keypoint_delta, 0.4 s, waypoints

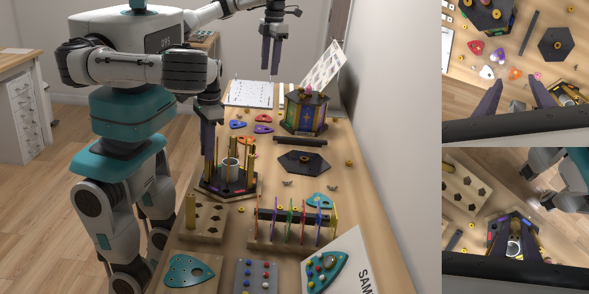R -22 562 1040, 0 100 0, -38 0 93, 25. L 188 396 1387, -1 100 0, 38 0 -93, 61. Base. Camera 683, 2 46 89, 100 -4 0

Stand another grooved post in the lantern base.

R500503499498500506502500495 L500500500 B500500500
